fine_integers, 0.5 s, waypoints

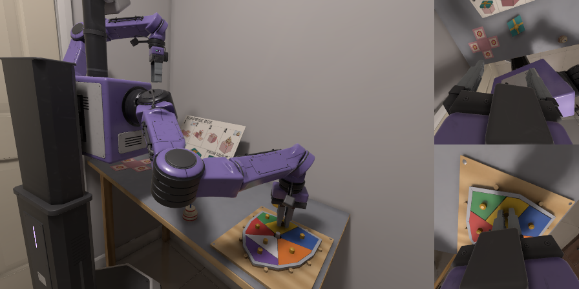R 203 -635 35, 11 3 -99, 28 -96 0, 11. L 295 -22 441, 0 0 -100, -61 -79 0, 94. Base. Camera -387 -677 399, 87 43 -24, 46 -88 8
20260,-63507,3528,-30871,-4397,-1819,1149,29502,-2228,44130,-29703,10202,-6,9400,0,0,0

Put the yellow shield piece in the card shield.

20286,-63536,3389,-30866,-4396,-1822,4917,29512,-2203,44117,-29704,10203,-7,9400,-6,0,-3
